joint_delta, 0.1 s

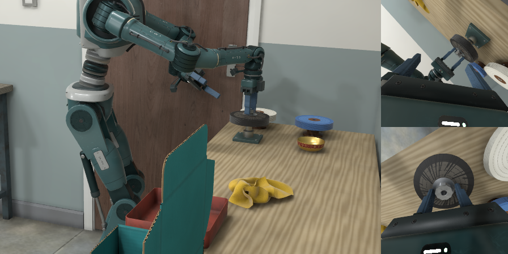R joints 65 21 -66 63 63 -91 65, 575 -161 117, 1 0 -100, 48 88 0, 49. L joints 69 23 -111 115 -24 -50 -46, 424 -99 180, 65 -71 -27, 50 66 -56, 110. Torso joints 446. Base. Camera 298 -2079 559, 3 96 -26, 100 -2 4

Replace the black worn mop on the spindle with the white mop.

R492496516500486492781500 L355518586448348483704500 B500500500
